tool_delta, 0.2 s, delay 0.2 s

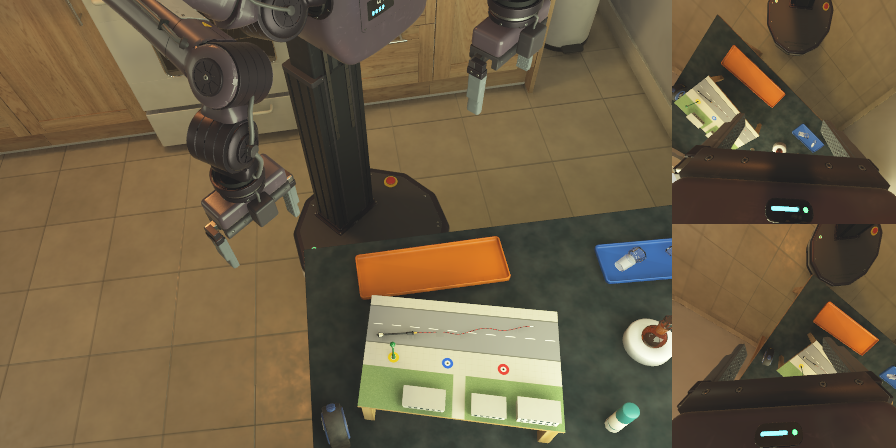R -185 675 440, 0 100 0, 72 0 70, 110. L 182 595 632, 0 100 0, 72 0 70, 110. Camera 1007, -9 83 55, 99 11 0

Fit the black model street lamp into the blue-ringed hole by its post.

R500500536500500500500 L499500535500500500500
